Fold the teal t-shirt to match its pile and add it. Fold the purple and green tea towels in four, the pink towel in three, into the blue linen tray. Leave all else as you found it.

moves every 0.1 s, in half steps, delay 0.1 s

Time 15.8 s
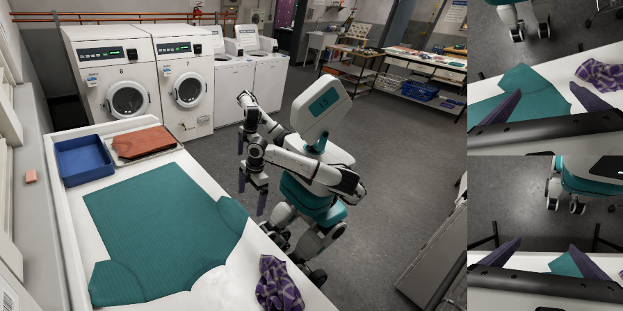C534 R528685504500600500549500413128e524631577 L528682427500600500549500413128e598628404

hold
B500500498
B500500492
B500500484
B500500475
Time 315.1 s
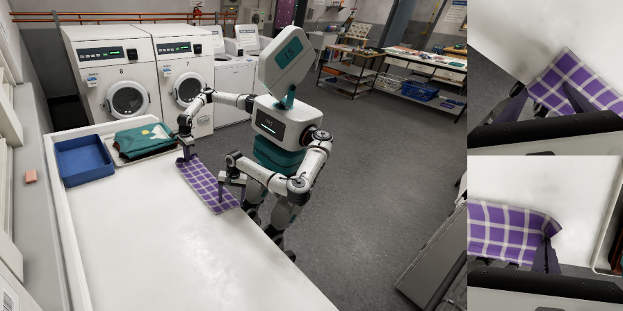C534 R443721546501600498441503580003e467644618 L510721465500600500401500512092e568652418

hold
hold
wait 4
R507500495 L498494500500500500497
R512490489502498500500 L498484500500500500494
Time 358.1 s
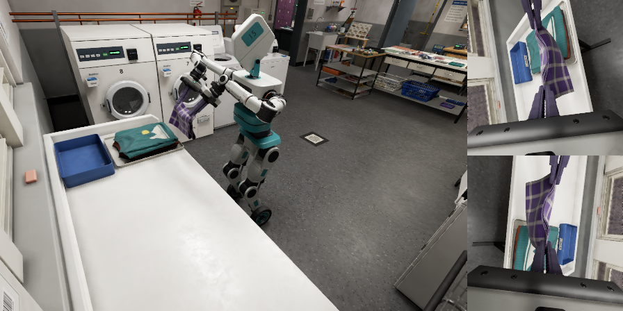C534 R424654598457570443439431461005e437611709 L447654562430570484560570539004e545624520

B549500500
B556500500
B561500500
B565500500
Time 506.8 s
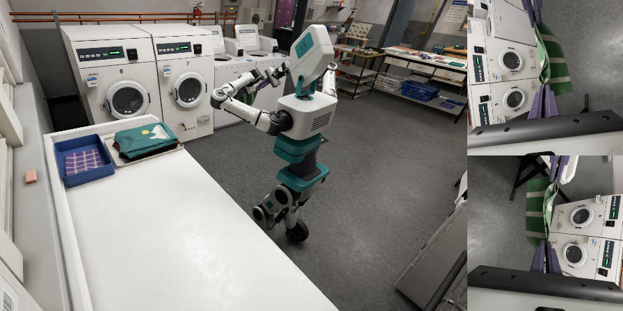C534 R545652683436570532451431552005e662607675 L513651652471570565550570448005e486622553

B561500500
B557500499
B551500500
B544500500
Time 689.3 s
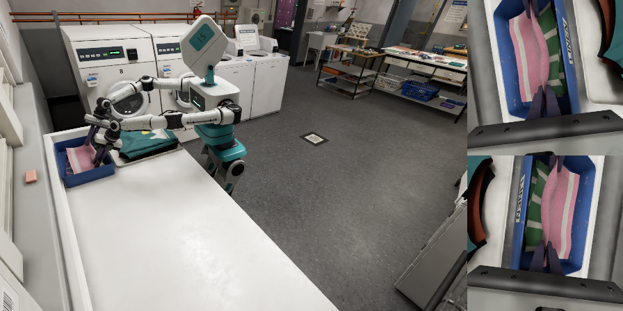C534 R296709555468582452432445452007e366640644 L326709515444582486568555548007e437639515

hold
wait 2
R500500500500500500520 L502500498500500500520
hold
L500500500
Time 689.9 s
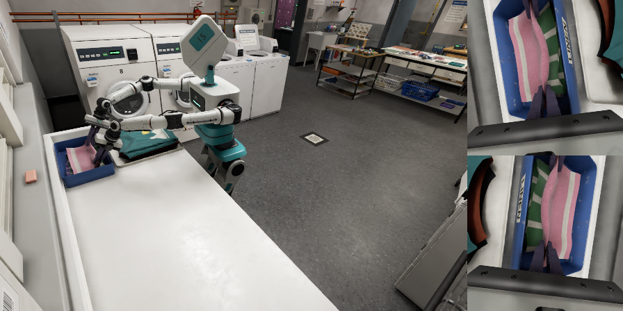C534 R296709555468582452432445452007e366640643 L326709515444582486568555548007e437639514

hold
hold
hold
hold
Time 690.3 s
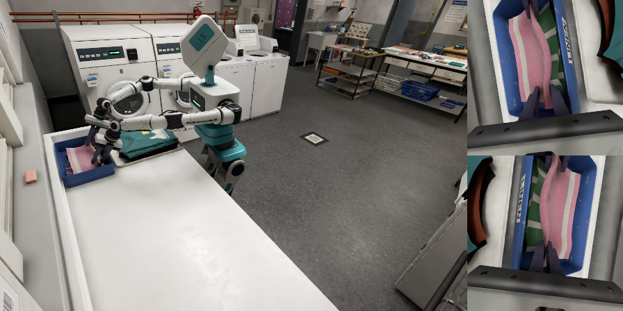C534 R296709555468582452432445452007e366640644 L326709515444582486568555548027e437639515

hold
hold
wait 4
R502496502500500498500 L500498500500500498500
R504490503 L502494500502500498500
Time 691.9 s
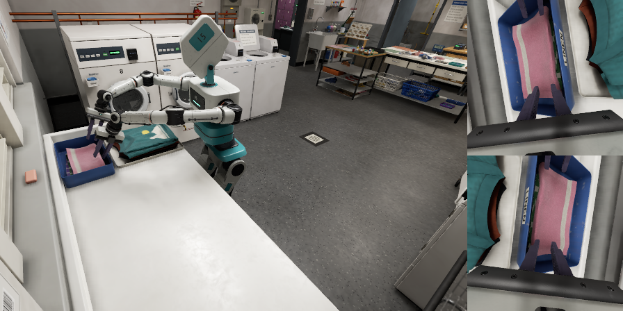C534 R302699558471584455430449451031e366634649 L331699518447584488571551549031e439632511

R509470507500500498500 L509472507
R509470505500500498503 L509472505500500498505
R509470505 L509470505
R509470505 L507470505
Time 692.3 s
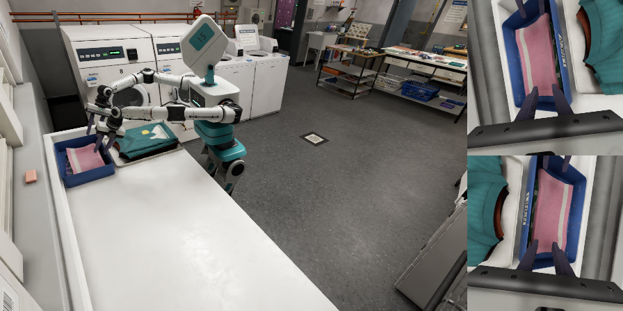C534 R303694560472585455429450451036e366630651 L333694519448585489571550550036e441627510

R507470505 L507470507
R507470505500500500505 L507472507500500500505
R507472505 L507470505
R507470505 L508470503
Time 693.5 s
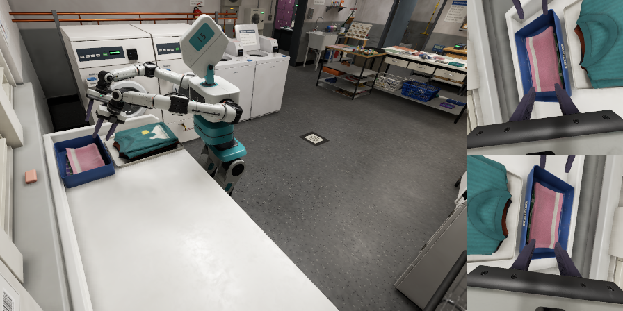C534 R308674563472585455429450451050e368621656 L337674522448585489571550550050e445616509

R502490502
R500498500 L500498500
hold
hold
R500500500
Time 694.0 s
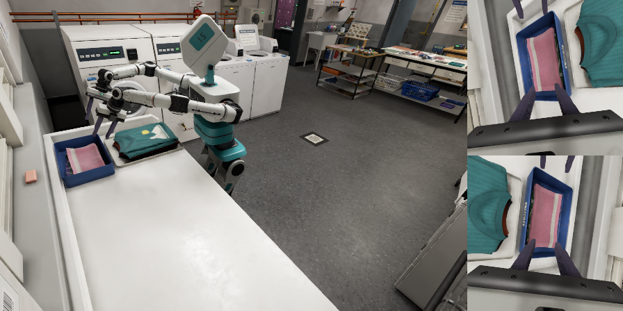C534 R308671563472584455429450451050e368620656 L338671522448585489571550550050e445615510

hold
R506496503502500498504 L506496501500500500504
R515488510 L520488503502500498500
R526478516502500498513e507480519 L536478503503500496513
R537468525502500498500e512474532 L552468503
R545462528503500496522 L560464504501500496509
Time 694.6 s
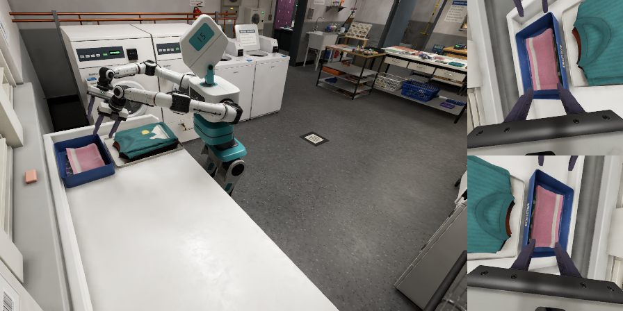C534 R311669565472585456429451450050e369618658 L342669523449585490571549550063e448612507

R548462529505500497500 L562462507503500494500
R546464529505500495508 L562464507503500494508
R546464529505500495500 L562464505503500494500
R546462529505500497509 L562462505503500494509e540468485
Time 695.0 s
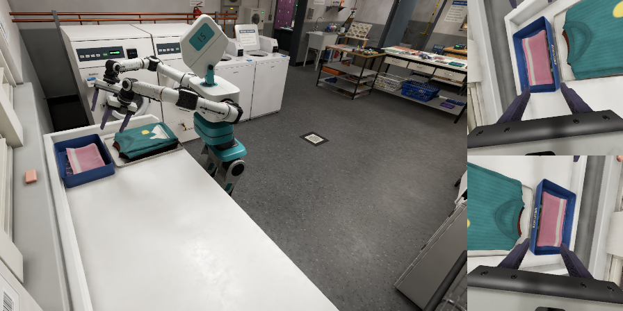C534 R321661571474587458427454449080e372614666 L355661524451587490573546551080e457606501

R546462529505500497500 L562462505501498494500
R546462529505500495509 L562462507501498494509
R546464529 L562464507503500494500
R546464529505500497509 L562464505503500494508
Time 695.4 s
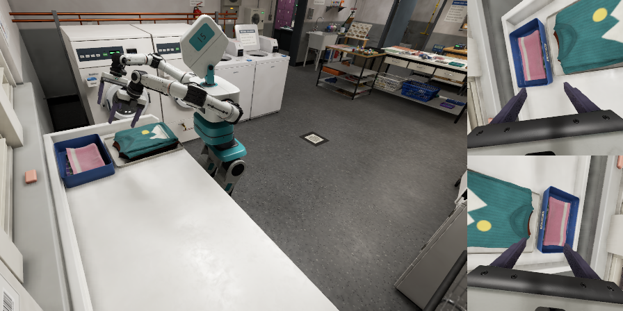C534 R331652578476589461426457448098e375610672 L368653525454588491574543552098e466599498

R544464530505500497500e515480520 L562464505503500494500
R546462529505500495508 L560462504503500494509
R546462529 L560464504501500494500
R541468526503500496505 L554468503501500494505
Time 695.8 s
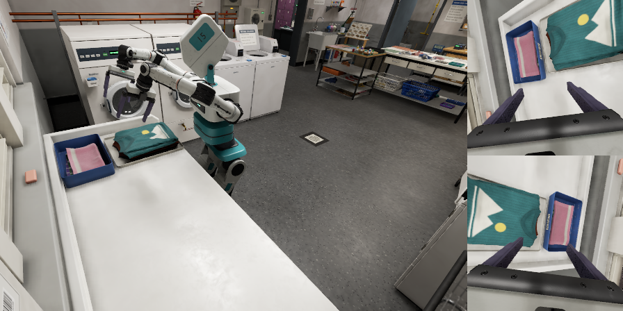C534 R341644584478590463425460447115e378607677 L382644526457590493575540553115e476595494

R529476520503500496500 L542474504
R519486511 L526486502501500496500
R508494503502500498500 L510494501
hold
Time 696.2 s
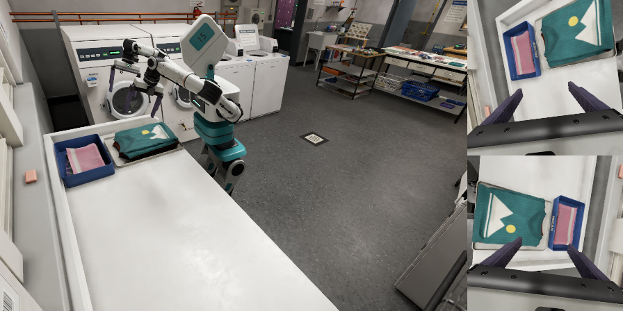C534 R348639588480591464424463447120e380605680 L391639527459591493576538553120e481593493

hold
hold
hold
hold
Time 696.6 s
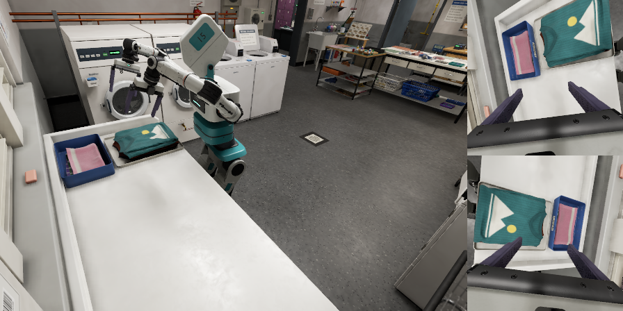C534 R348638588480592465424463446120e380605679 L391639527460591493576537553120e481593493

hold
hold
hold
hold
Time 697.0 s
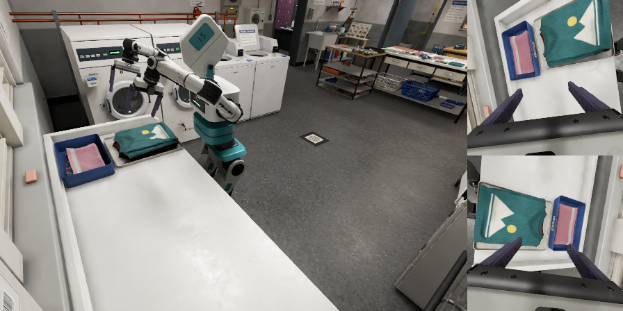C534 R348639588480592465424463446120e380605679 L391639527460591493576537553120e481593493

hold
hold
hold
hold
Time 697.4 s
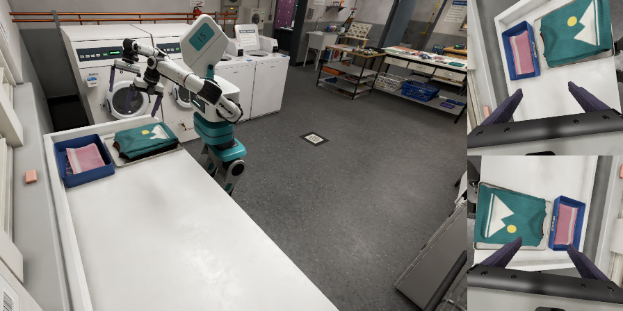C534 R348639588480592465424463446120e380605679 L391639527460591493576537553120e481593493

done
